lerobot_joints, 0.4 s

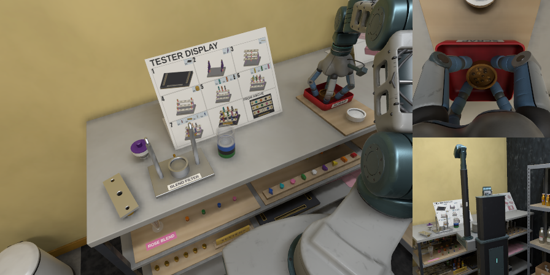R joints 61 -39 46 67 0 67 -77, 596 -330 32, 0 0 -100, 57 82 0, 54, tips 0 -35 158, 36 0 158, 0 37 158, -36 0 157. Torso joints 572. Base. Camera -35 208 553, 72 -7 -69, -20 -97 -11
{"j1.pos": 60.9, "j2.pos": -38.7, "j3.pos": 46.0, "j4.pos": 67.2, "j5.pos": -0.1, "j6.pos": 66.7, "j7.pos": -77.1, "grip.pos": 33, "thumb_x.pos": 0.0, "thumb_y.pos": -35.3, "thumb_z.pos": 157.8, "index_x.pos": 36.5, "index_y.pos": 0.0, "index_z.pos": 157.5, "middle_x.pos": 0.0, "middle_y.pos": 37.3, "middle_z.pos": 157.6, "ring_x.pos": -36.2, "ring_y.pos": 0.0, "ring_z.pos": 156.9, "t1.pos": 572.0, "forward.pos": 0.0, "left.pos": 0.0, "turn_left.pos": 0.0}

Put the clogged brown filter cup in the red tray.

{"j1.pos": 60.9, "j2.pos": -38.8, "j3.pos": 46.0, "j4.pos": 67.3, "j5.pos": -0.1, "j6.pos": 66.6, "j7.pos": -77.1, "grip.pos": 47, "thumb_x.pos": 0.0, "thumb_y.pos": -47.8, "thumb_z.pos": 157.7, "index_x.pos": 47.1, "index_y.pos": 0.0, "index_z.pos": 157.5, "middle_x.pos": 0.0, "middle_y.pos": 46.0, "middle_z.pos": 157.5, "ring_x.pos": -46.7, "ring_y.pos": 0.0, "ring_z.pos": 156.9, "t1.pos": 571.9, "forward.pos": 0.1, "left.pos": 0.0, "turn_left.pos": 0.0}
